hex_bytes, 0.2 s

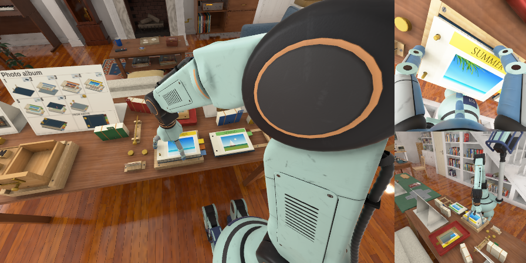R -106 521 297, -2 100 -1, 99 2 15, 139, tips 0 -78 148, 66 36 147, -69 38 147. Base. Head -10 55. Camera 1421, 0 82 57, 100 0 0

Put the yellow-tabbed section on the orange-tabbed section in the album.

8037FF836800800800206800800800800800800800800800800800800800800
